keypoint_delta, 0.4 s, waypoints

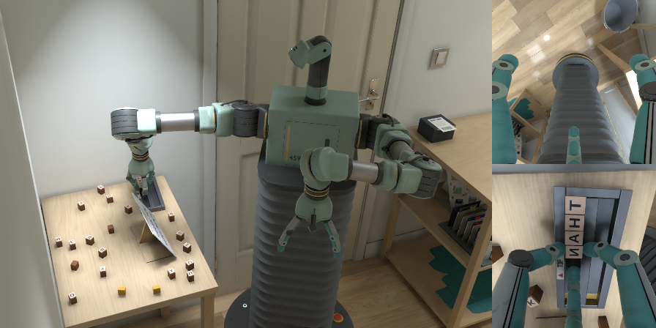R -345 1327 1784, -3 99 11, 99 5 -16, 30, tips 0 -21 148, 18 11 147, -23 13 147. L 203 1003 1144, 0 100 0, -93 0 -37, 142, tips 0 82 147, 71 -41 147, -71 -41 147. Base. Camera 1361, 2 56 83, 100 -4 0

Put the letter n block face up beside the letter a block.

R498476487487500503511501499t500493500i506502500m496502500 L500500500 B500500500
